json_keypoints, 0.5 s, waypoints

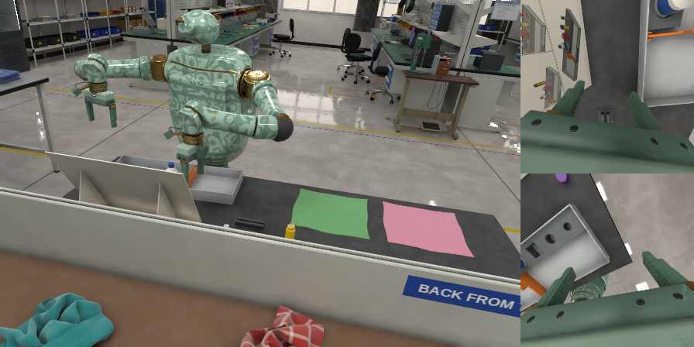R 415 -260 1019, 0 0 -100, -1 -100 0, 110. L 492 227 954, 0 -1 -100, -100 2 0, 72. Base. Camera 1394 884 1531, -81 -37 -45, -45 89 7
{"right": {"points": [415.3, -259.8, 1138.7, 415.4, -195.1, 1018.5, 414.3, -325.1, 1018.8]}, "left": {"points": [492.6, 228.0, 1074.0, 446.2, 227.7, 954.1, 538.5, 226.2, 954.0]}, "base": [0.0, 0.0, 0.000]}

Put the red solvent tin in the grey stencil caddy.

{"right": {"points": [415.3, -259.9, 1138.5, 415.3, -195.2, 1018.3, 414.2, -325.2, 1018.7]}, "left": {"points": [586.2, 406.3, 1060.6, 543.7, 383.0, 940.7, 629.0, 427.7, 940.5]}, "base": [0.1, -0.1, 0.000]}
